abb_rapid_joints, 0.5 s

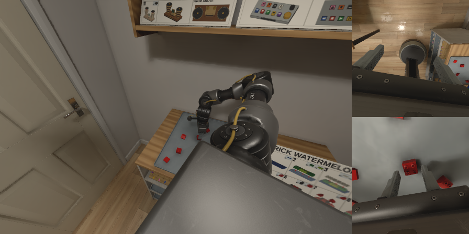R joints 62 92 -96 105 -58 -7 70, 278 -608 49, 0 0 -100, 52 -85 0, 46. L joints 137 6 -134 67 -79 56 138, 585 185 483, 0 0 -100, 0 -100 0, 110. Torso joints 808. Base. Head -54 41. Camera 99 -69 692, 44 -61 -66, -81 -58 0
T_ROB_R: MoveAbsJ [62.4,91.9,-95.5,104.9,-57.7,-7.2,69.6], vmax, fine, tool0;
T_ROB_R: g_MoveTo 46.3;
T_ROB_L: MoveAbsJ [136.7,5.9,-133.6,67.5,-78.8,56.1,138.4], vmax, fine, tool0;
T_ROB_L: g_MoveTo 110.0;
Set_torso [808.1];
Set_base [0.0,0.0,0.0];
Set_head [-54.4,41.3];

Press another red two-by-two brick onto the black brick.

T_ROB_R: MoveAbsJ [59.6,90.0,-97.7,102.5,-52.7,-7.6,68.6], vmax, fine, tool0;
T_ROB_L: MoveAbsJ [136.8,6.0,-133.5,67.6,-78.8,56.0,138.4], vmax, fine, tool0;
Set_head [-54.3,41.3];
